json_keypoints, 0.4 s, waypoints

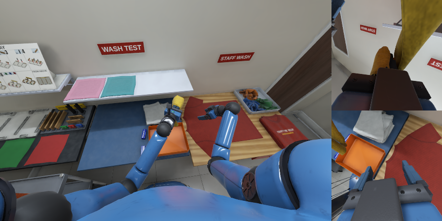R 552 -334 1104, 45 38 -81, 64 -77 0, 85. L 568 -142 1234, 85 -52 -7, 52 85 2, 8. Base. Head -6 52. Camera 105 -8 1761, 61 -7 -79, -11 -99 0
{"right": {"points": [497.3, -378.8, 1201.2, 518.3, -293.1, 1104.4, 585.2, -374.3, 1104.1]}, "left": {"points": [466.1, -80.2, 1241.7, 575.7, -130.4, 1233.8, 561.1, -154.3, 1233.3]}, "base": [0.0, 0.0, 0.000], "head": [-0.106, 0.906]}

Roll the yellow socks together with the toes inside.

{"right": {"points": [497.3, -379.0, 1201.3, 518.3, -293.3, 1104.5, 585.2, -374.5, 1104.2]}, "left": {"points": [465.4, -87.1, 1206.0, 575.8, -134.8, 1200.1, 566.4, -151.7, 1194.4]}, "base": [0.2, 0.0, 0.000], "head": [-0.105, 0.908]}
